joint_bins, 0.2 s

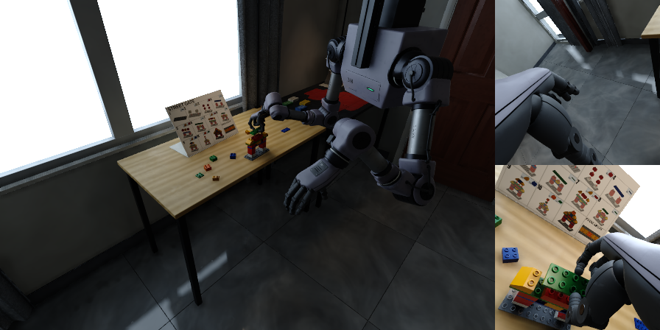R joints -10 11 118 -24 -93 65, 366 -407 145, 1 0 -100, 40 -92 1, 14, tips 14 25 110, 22 64 109, 5 45 63, -12 43 56, -28 40 51. L joints 8 26 131 23 -99 17, 460 341 288, 0 0 -100, -100 0 0, 96, tips 15 12 123, 26 -105 124, 5 -106 125, -16 -106 122, -40 -102 103. Torso joints 534. Base. Camera 777 843 789, -23 -80 -55, -96 28 -1

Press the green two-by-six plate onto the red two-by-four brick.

128 124 125 124 130 130 0 128 128 127 128 128 128 128 128 128 128 128 128 128 128 128 128 129 128 129 128 128 255 128 128 128 128 128 128 128 128 128 128 128 128 128 128 128 128 128 128 128
